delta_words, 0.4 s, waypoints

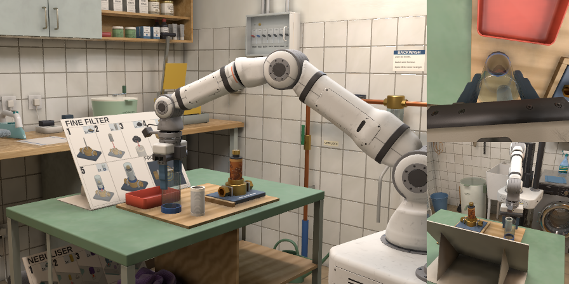R -124 347 1522, 0 100 0, 50 0 86, 58. Camera 441, 0 15 99, 100 0 0

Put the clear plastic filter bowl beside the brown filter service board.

R right 0 open 20
